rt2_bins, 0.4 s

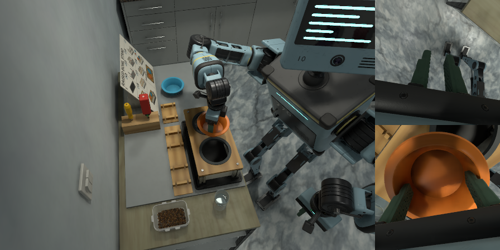R 447 -135 1055, 0 0 -100, -78 -63 0, 81. L 411 335 1052, 0 0 -100, 0 -100 0, 22. Base. Camera 834 319 1858, -29 -51 -81, -86 52 -2

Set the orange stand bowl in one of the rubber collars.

0 149 176 102 128 128 128 1 128 128 128 128 128 128 205 128 128 128
